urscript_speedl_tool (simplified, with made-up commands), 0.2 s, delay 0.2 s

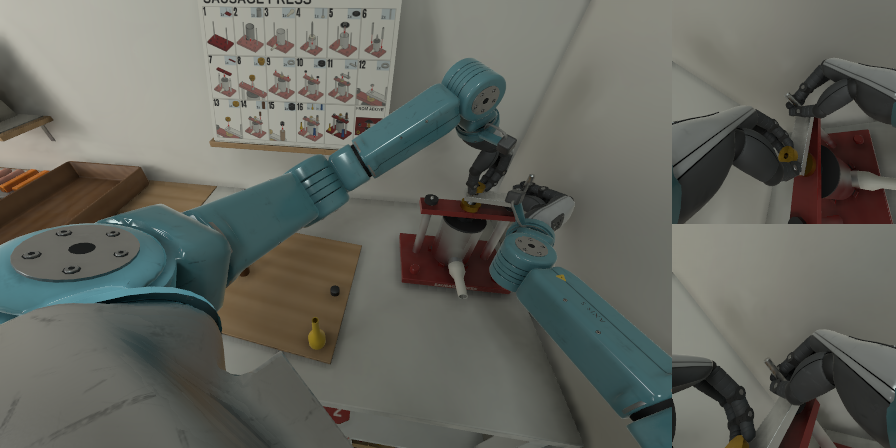R 380 314 450, 3 16 99, 99 -13 -1, 0, tips 16 36 123, 23 47 125, 5 46 123. L 295 318 465, -1 100 0, -87 -1 -49, 22, tips 17 -28 124, 23 -64 124, 6 -65 124. Base. Head 47 42. Camera 552, 0 67 74, 100 0 0

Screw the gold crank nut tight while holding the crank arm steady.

right: speedl(in_tool([0.000, 0.000, 0.000, 0.00, 0.00, 0.00]), a=5)
right: rq_move(255)
right: set_thumb([0.000, 0.000, 0.000])
right: set_index([0.000, 0.000, 0.000])
right: set_middle([0.000, 0.000, 0.000])
left: speedl(in_tool([-0.001, -0.003, -0.001, 0.01, 0.00, 0.50]), a=5)
left: rq_move(235)
left: set_thumb([0.011, 0.061, 0.011])
left: set_index([0.003, -0.025, 0.005])
left: set_middle([0.001, -0.036, 0.010])
set_base([0.000, 0.000, 0.00])
set_head([0.00, 0.00])
